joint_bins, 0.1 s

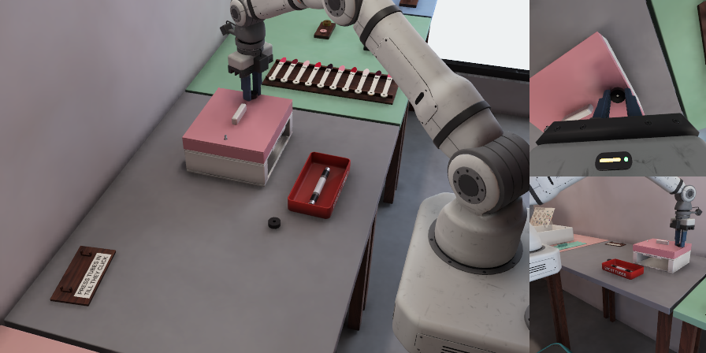R joints 34 56 63 0 60 169, 635 -389 121, 0 0 -100, -39 -92 0, 25. Torso joints 535. Base. Camera 119 924 992, 27 -73 -63, -94 -33 -2

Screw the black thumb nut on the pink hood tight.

128 128 128 128 128 129 88 128 128 128 128
